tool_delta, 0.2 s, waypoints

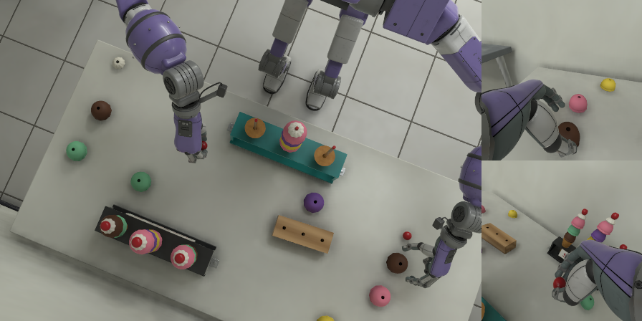R -101 1295 214, 16 99 -4, -18 -1 -98, 18, tips 15 30 124, 23 62 125, 6 63 125, -10 42 56. L 450 1443 -85, -56 82 -8, -14 -1 99, 65, tips 15 -7 125, 24 -87 125, 6 -88 125, -10 -40 66. Base. Camera 2256, 0 99 13, 100 0 0

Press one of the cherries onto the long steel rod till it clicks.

R550488478503501484485t501510498i499494499m500495498r500500500 L500500500500500500501t500500500i500500500m500500500r500500499 B500500500
